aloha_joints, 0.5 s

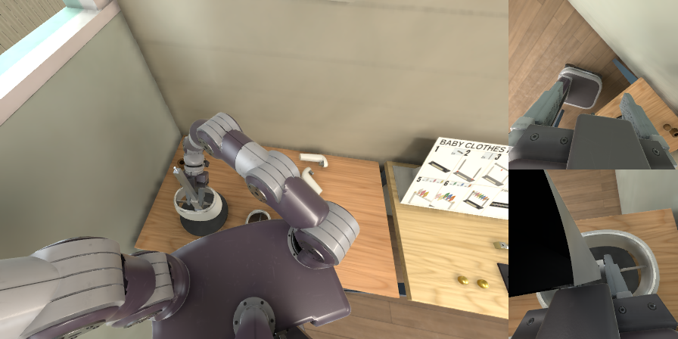R joints -32 72 4 70 -145 -67 29, 343 129 157, -62 23 -75, 35 94 0, 36. L joints 98 0 27 128 -1 24 1, 23 447 309, -1 4 -100, 99 14 -1, 94. Torso joints 751. Base. Camera 6 -15 910, 48 -13 -87, -27 -96 0
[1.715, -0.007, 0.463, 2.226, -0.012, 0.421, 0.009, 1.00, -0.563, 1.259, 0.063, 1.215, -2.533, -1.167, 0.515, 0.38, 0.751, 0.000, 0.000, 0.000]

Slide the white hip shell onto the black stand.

[1.713, -0.006, 0.464, 2.225, -0.014, 0.421, 0.013, 1.00, -0.564, 1.330, 0.066, 1.157, -2.529, -1.149, 0.505, 0.26, 0.751, 0.000, 0.000, 0.000]
